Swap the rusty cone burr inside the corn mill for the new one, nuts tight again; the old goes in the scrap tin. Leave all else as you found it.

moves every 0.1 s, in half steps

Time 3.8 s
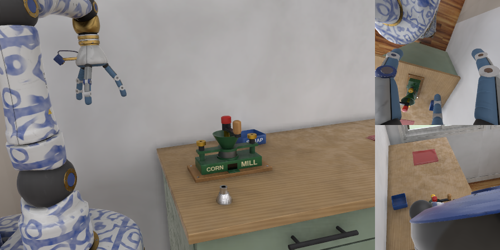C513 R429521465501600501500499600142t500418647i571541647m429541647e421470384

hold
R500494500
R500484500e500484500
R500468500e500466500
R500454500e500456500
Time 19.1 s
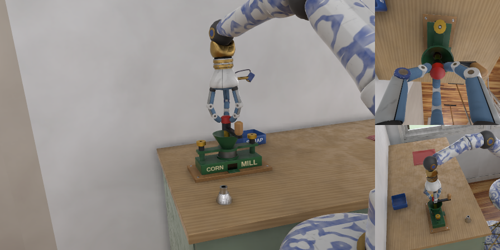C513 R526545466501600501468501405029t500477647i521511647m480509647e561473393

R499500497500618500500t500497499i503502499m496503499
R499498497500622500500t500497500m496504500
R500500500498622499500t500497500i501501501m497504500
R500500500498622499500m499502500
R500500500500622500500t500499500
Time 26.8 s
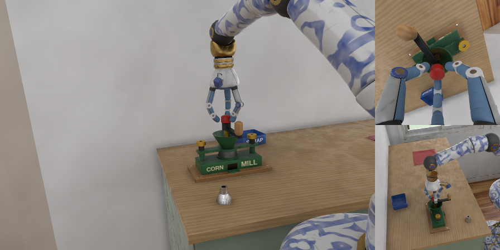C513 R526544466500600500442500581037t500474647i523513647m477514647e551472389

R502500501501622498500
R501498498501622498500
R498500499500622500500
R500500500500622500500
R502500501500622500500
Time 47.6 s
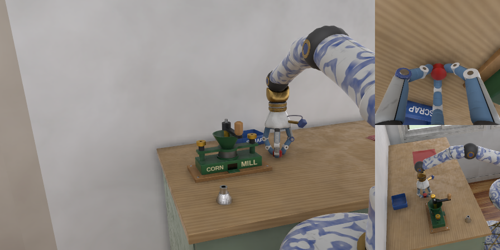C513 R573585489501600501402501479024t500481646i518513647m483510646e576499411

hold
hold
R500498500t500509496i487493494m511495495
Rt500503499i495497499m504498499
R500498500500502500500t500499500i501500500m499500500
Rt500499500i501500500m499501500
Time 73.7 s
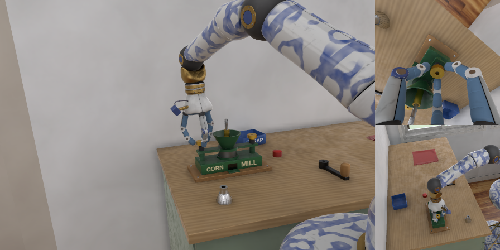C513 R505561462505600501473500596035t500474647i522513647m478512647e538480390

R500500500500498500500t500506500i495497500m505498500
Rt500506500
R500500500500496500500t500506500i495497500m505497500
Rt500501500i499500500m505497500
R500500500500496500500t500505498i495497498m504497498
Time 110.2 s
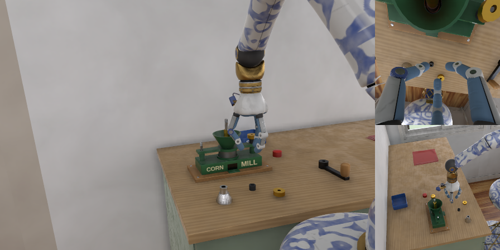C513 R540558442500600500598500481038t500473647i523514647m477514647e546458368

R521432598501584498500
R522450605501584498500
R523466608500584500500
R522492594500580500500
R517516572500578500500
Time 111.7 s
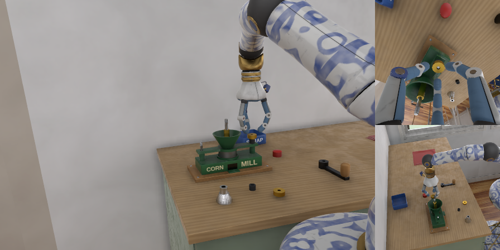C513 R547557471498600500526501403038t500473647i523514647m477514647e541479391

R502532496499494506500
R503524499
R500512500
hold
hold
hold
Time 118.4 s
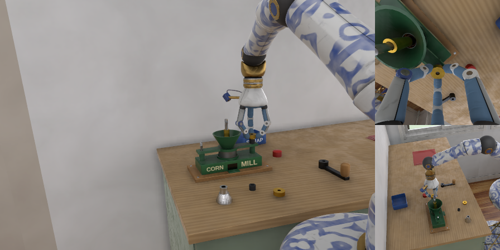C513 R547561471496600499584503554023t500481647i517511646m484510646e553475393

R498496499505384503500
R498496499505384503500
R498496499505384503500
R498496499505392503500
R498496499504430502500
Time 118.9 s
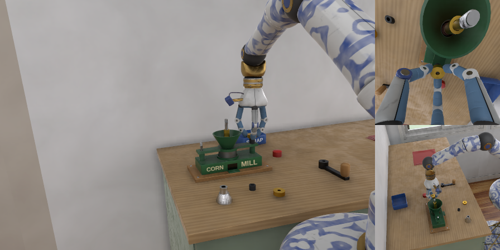C513 R547561471497600499496500600023t500481647i517511646m484510646e559474394

Ri486486491
hold
hold
Rt500507497i493493496m507495497
R498496499500510500500t500501500i500501500m501500500
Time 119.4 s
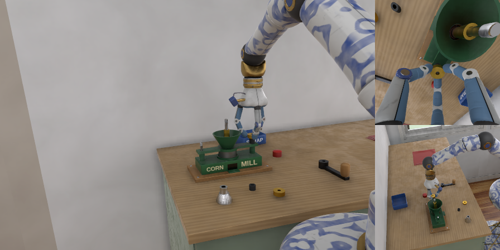C513 R547561471497600500484500599024t500480647i517511647m483510646e560474394

R498494499497550501500t500499500i501501500m499500500
R499492497496594500500t500499500i501501500m499501500
R499492497494616499500t500498499i502501499m499500499
R498494499495618497500t500498499i503501499m498500499
R500498500495618497500t500496500i503502500m497501499
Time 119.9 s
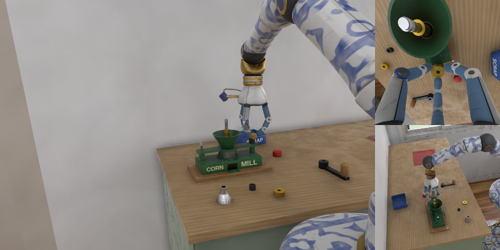C513 R547559470496600499566503575030t500477647i520513646m480512646e556474393

R500500500495618497500t500497500e469506495
R500500500496618498500
R500500500496618498500t500499500i501500500m500500501
R502500501494618499500i501499500m500500501
R502500501494616499500
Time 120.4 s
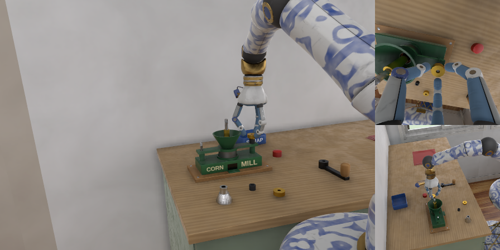C513 R547559471496600499597504478035t500475647i522513646m478513647e549476392

R500502500495616497500
R498506499495618497500
R500506500495618497500
R500506500496610498500
R501504498498570499500
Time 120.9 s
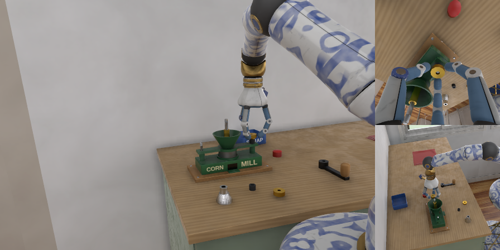C513 R547561471496600500532501405035t500475647i522513646m478513647e543479392

hold
hold
hold
Rt500503500i498499500m502498500
R500500500500498500500t500505500i496497500m504497500
R500500500500496500500t500505500m504497500
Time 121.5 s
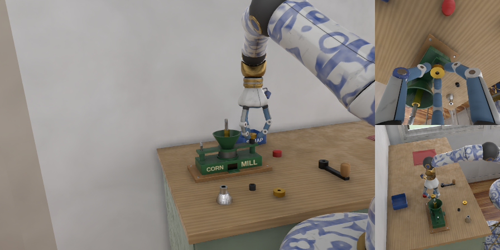C513 R547561470496600500529501404030t500477647i520512647m480512647e542479392

R500500500500496500500t500505500i496497500m504497500
R500500500500496500500t500500499i500500499m504497500
R500500500500488500500t500502499i499499499m501500499
R500500500502450501500t500507497i493496497m507496497
R500500500504410502500t500511496i487492495m511494494e513494501
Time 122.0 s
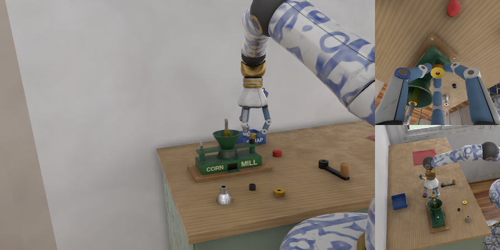C513 R547561471496600500544501410025t500479647i519511646m483509646e543479392

R501498498505388503500t500512496i487492494m513494494
R501498498506384501500t500512495i487491493m515494493
R500498500506384501500t500513494i485489492m516494492
R500498500505384503500m517494492
R500498500505382503500i485488491
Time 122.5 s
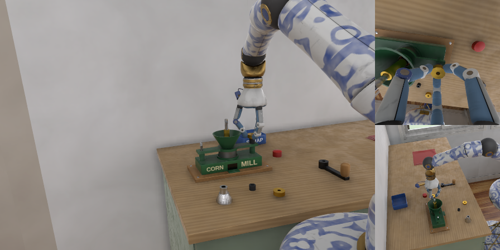C513 R547561470496600500600504493023t500481646i517511646m483508646e549476392

R500498500505382503500
R500498500505384503500
R499498502505384503500
R499496502506382501500
R499496502506382501500
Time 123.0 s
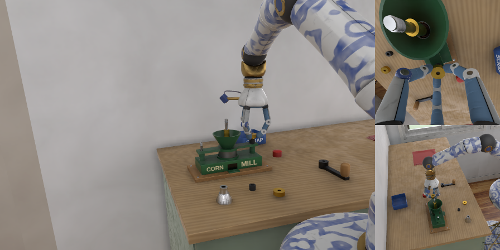C513 R547561470497600500554502584023t500481646i517511646m483508646e556474393

R497496501505384503500i485487491m518495491
R497496501505392503500
R497496501504430502500
hold
R496498498499496502500
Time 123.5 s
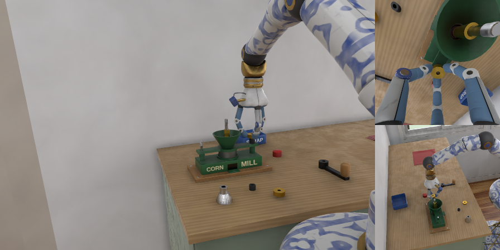C513 R547561471497600500483500599023t500481646i518511646m484508646e560473394

hold
hold
R496496500500502500500t500510496i488490493m513496494
R496496500500512500500t500503499i496497498m505499498
R496494498497550501500t500499500i501500500m499500500
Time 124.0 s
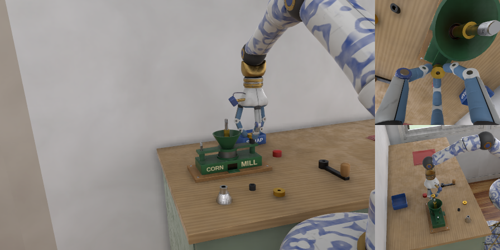C513 R547561471497600500490500599024t500480647i518510647m483509646e560473394

R496492498496592500500i501501500m499501500
R498492499494616499500t500499500i501502500m499500500
R500494500495620497500t500498500i502502500m499500500
R500496500495618497500t500496500i503502500m498499499
R498498499496618498500i502501500
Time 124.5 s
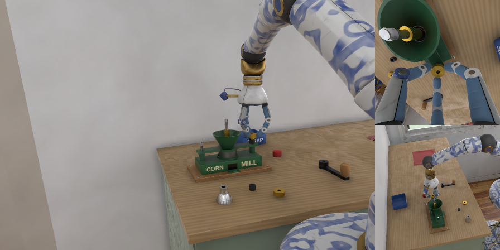C513 R547559470496600499580503560031t500477647i521513647m480511646e554474393

R500500500496618498500m498501500e469508495
R500502500494618499500t500499500
R500502500494618499500m499502500
R502500501495618497500
R501500498495616497500
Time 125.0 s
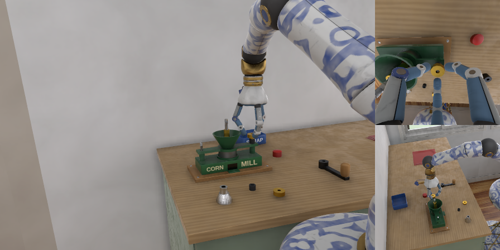C513 R547559470496600499590503457034t500475647i522513647m478512646e548477392

R500504500495616497500
R500506500495618497500
R500508500496610498500
R500506500498570499500
hold
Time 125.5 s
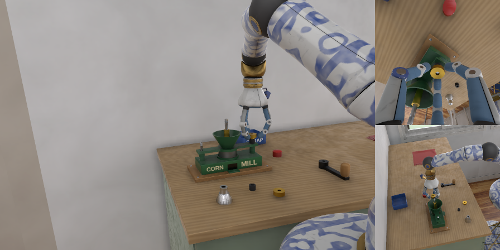C513 R547561471496600500528501404034t500475647i522513647m478513646e542479392

hold
hold
Rt500505500i496497500m503498501
R500500500500498500500
R500500500500496500500t500505500i495497500m504498500
R500500500500496500500t500505500i495497500m505497500
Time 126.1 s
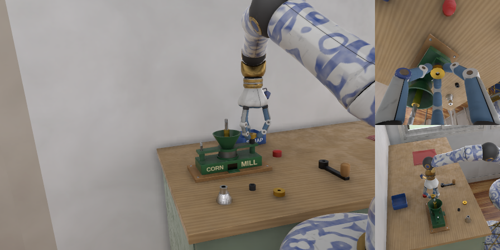C513 R547561471496600500530501405026t500479647i518511647m481511647e542480392

R501498498500496500500t500500499i499500500m505497500
R501498498500490500500t500504498i495497497m504498498
R500500500502452501500t500509496i489493494m510495494
R500500500504408502500t500511495i487492493m512494493
R500498500505386503500t500511496
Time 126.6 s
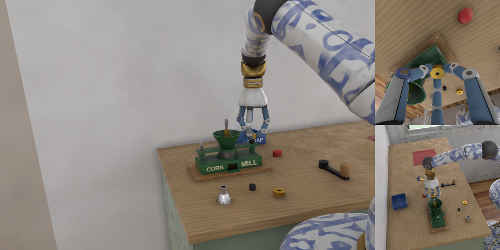C513 R547561470496600499569502428024t500481646i517511647m482509646e545478392

R500498500505384503500t500512495i486490493m514493493
R500498500505384503500t500513494i485489491m515492492
R500498500505384503500i484488491m516492492
R500496500506384501500e518492499
R498496499506382501500
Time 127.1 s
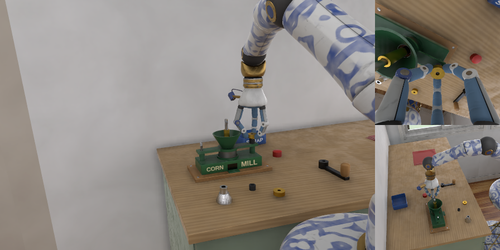C513 R547561470497600500597503525023t500481646i517511646m482509646e551476393

R498496499505382503500
R500496500505384503500
R498496499505384503500
R498496499505382503500
R498496499505382503500
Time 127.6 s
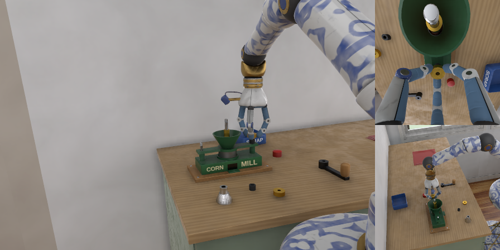C513 R547561471497600500525501597023t500481646i517511647m482509646e557474393

R498496499504392502500
R498496499502430501500
Ri485487490m517493491
hold
hold
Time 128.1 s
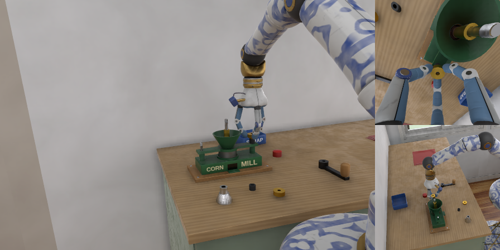C513 R547561471497600500483500599023t500481646i517510647m483510646e560474394

Rt500507498i492493496m509496497
R498496499499512502500t500501500i499500500m500499500
R498494499497550501500t500499500i500501500m499500500
R498492499496592500500t500499499i501501499m499500499
R498492499496616498500t500498499i501501499m498501499
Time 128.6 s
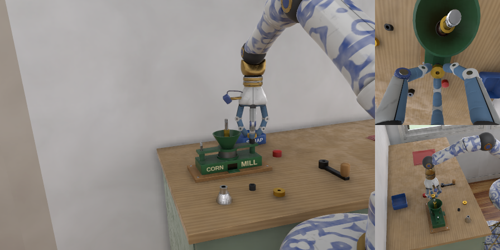C513 R547560471496600499528502596027t500479647i518511647m480511646e558474394

R500494500495620497500t500498500i502502500m498501500
R501498498494618499500t500497500i503502500m497502500
R500500500494618499500i503502500m498501500
R500500500495618497500t500498500i502501500m499500500
R500500500495618497500i501500500e469508495
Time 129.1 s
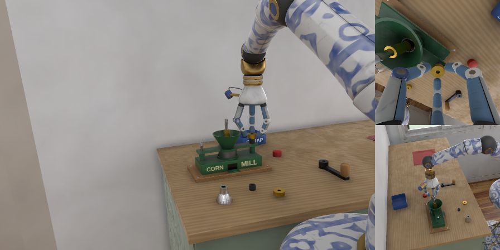C513 R547559471496600499598504521034t500475647i521514647m478512646e552475393

R501502498496616498500m500500501
R500500500496616498500m500501500
R500502500495618497500
R500504500494618499500
R500506500494618499500
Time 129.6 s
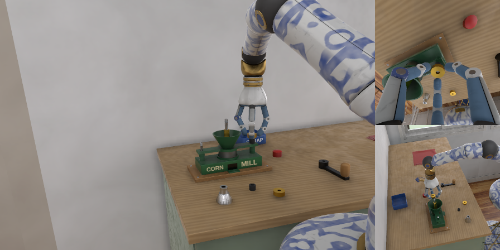C513 R547560471496600500565502424035t500475647i522513647m478513646e545478392

R500506500495610497500
R500506500496570498500
hold
R501500498500504500500
hold
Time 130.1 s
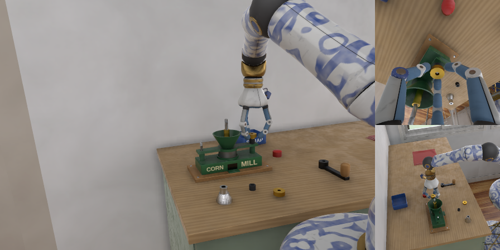C513 R547561470496600499528500404035t500475647i522513647m478513646e542480392

hold
R500498500500498500500t500503500i498498500m502499500
R500498500500496500500t500505500i496497500m504498500
R500500500t500505500i496497500
R500500500500496500500t500505500i495497500m504498500
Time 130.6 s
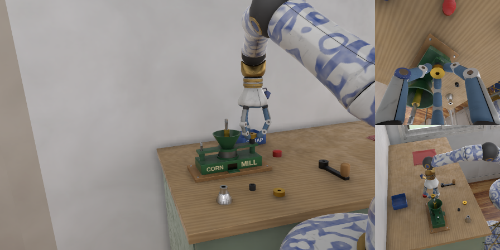C513 R547561470496600499530500405027t500479647i519511647m481511646e542480392

Rt500500499i500499500m504498500
R500500500502488501500t500499499m504498500
R500500500504450502500t500502499i497498499m500499500
R500500500504410500500t500508498i490494496m505497497
R500500500504388500500t500513495i484490492m512493493
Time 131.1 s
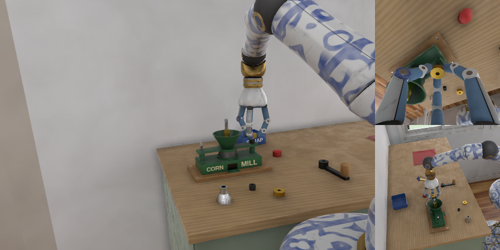C513 R547561471497600500569502427024t500480647i518511647m483509646e544478392

R501498498505384503500t500515493i482489490m517492490
R501498498505382503500t500514494m517492491
R501498498505382503500
R500496500505384503500m516493492e519494502
R500496500505384503500
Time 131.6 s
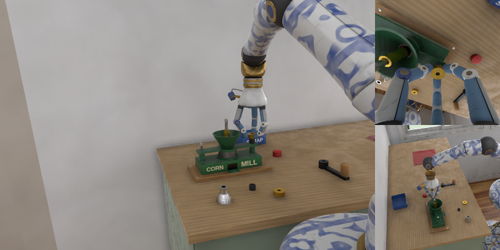C513 R547561470496600500597504525023t500481646i517511647m483509646e551476393

R500498500506384501500
R500498500506382501500
R500496500505382503500
R500496500504384502500
R500496500505384503500i484487491m516494492
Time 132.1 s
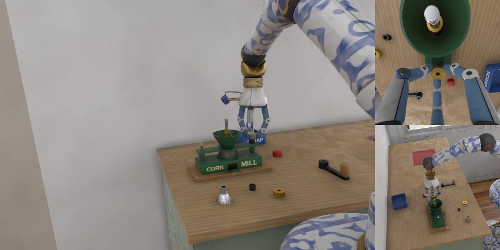C513 R547561470497600499525502597023t500481646i517512647m483509646e557474393

R500496500505392503500
R498496499504430502500
Rm517494492
R498498499500496500500
hold
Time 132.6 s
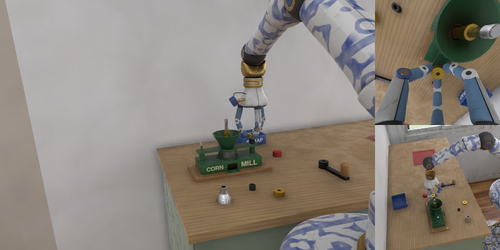C513 R547561470497600500483500599023t500481646i517511647m483510646e560474394

Rt500510495i488491493m513495494
Rt500504499i496497498m504498499
R498496499500512500500t500499500i501500500m499500500
R498494499497552501500t500499500i501501500m499501500
R500494500496592500500t500498500i501501500m499501500
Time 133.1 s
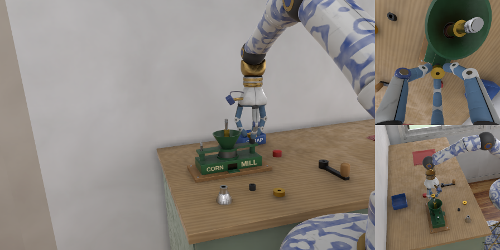C513 R547560470496600499507501600027t500479647i519511648m481511647e559474394

R500494500494612499500t500498500i502502500m499500500
R500496500495618497500t500496500i503502500m497501499
R500498500495618497500
R500500500495618497500i503501500
R500500500496618498500i501500499m500500501
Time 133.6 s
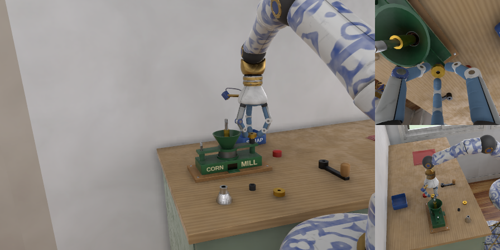C513 R547559470496600499591504541035t500475647i522513648m478512646e553475393

R500500500496618498500m500500501
R500500500495618497500
R500500500494618499500
R500500500494616499500
R503502499495616497500e470512497
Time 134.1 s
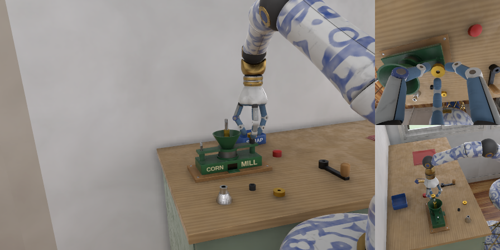C513 R547559470496600499580503440034t500475647i522513647m478512647e547477392

R500506500495616497500
R500508500496610498500
R500504500496570498500
R501500498498528499500
R500500500
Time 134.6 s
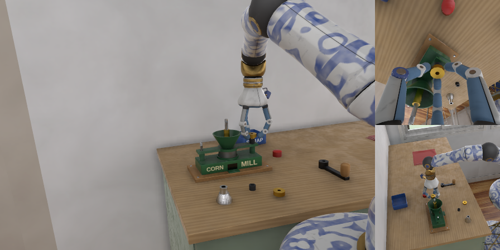C513 R547561470496600499528500404034t500475647i522513647m478512647e542480392

hold
R500500500500498500500t500503500i498498500m503499500
Rt500505500i496497500m505498500
R500500500500496500500t500505500i496497500m505497500
Rt500505500i496497500m505497500
R501500498500496500500t500500499i495497500m505497500
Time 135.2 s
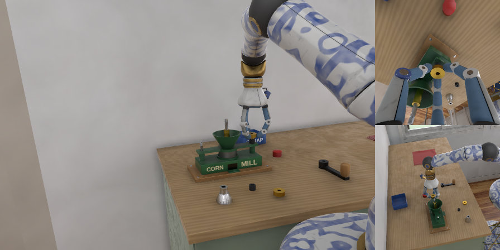C513 R547561471496600499530500404026t500479647i519511647m482510647e542480392

Rt500504498i495497498m505497498
R500500500500488500500t500509496i490494494m510494494
R500500500502450501500t500515494i484492491m516492491
R500498500505410503500i484491491m516492491
R500498500505388503500
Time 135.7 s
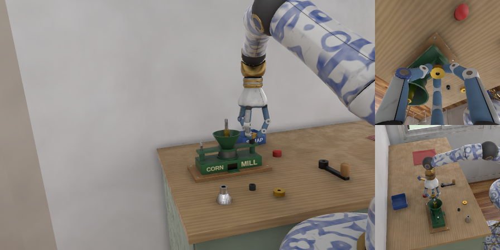C513 R547561470496600499561502420023t500481646i517511646m483509646e544478392

R500498500506384501500i485490491m516492491
R500498500506382501500i485489491
R500498500505382503500m517493491
R500498500505384503500
R500496500505384503500
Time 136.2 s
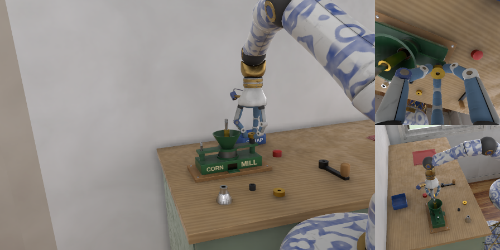C513 R547561470497600500599503515023t500481646i517510646m483509646e551475393

R500496500505384503500
R500496500505384503500
R498496499505382503500
R498496499505382503500
R498496499505384503500
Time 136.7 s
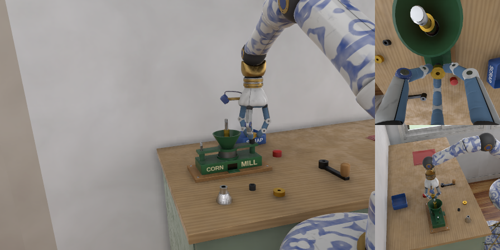C513 R547561470497600500535502594023t500481646i517510646m484509646e558474393

R498496499505392503500e514498502
R498496499504430502500
hold
hold
Ri485488491m517494492
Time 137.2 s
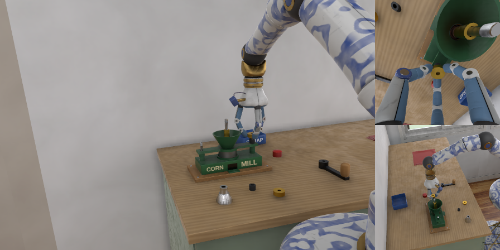C513 R547561471497600500483499599023t500481646i517510646m484509646e560473394

Rt500509496i489491494m513495494
Rt500503499i496497498m504498498
R496496498497510501500t500499500i500501500m499500500
R496494498497550501500t500499500i501501500m499500500
R498494499496594500500t500498500i501501500m499500500
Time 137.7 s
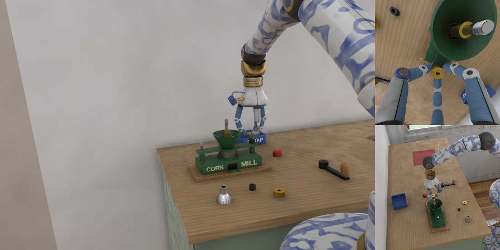C513 R547560471496600500497500600027t500479647i518511647m481511647e559474394

R500494500495616497500t500498499i502501499m499500499
R500498500495618497500t500497499i503502499m498501499
R500498500495618497500t500498500
R501498498494618499500
R501500498496618500500t500499500m499501500
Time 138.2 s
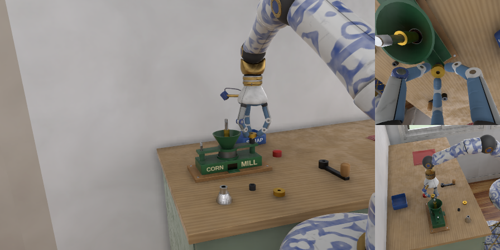C513 R547559470496600499586504551033t500476646i521513646m479512646e553475393

R500500500496618498500t500499500i500500501
R500500500495616497500i500500501
R500500500495616497500
R500502500494618499500
R501504498494618499500m499500501
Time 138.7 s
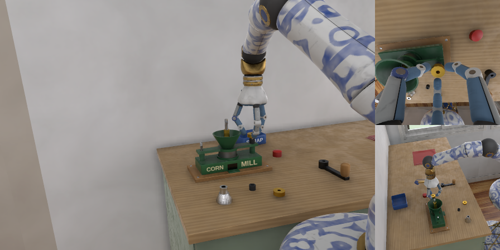C513 R547559470496600499586503449034t500475646i522513647m479513646e547477392

R502504501495618497500
R500504500495610497500
R500504500496570498500
hold
hold
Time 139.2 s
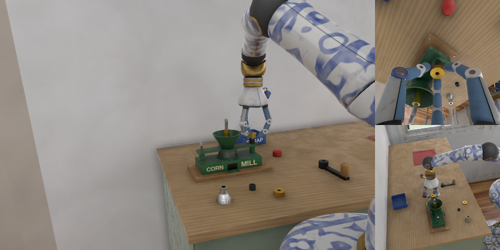C513 R547560470496600499528500404035t500475646i522513647m478513647e543479392

hold
Rt500502501i497498500m503498500
R500500500500498500500t500504501i495497500m505497500
R500500500500496500500t500505500i495497500m505497500
Rt500506500i495497500m505497500
R500498500502496501500i499499499m501500499
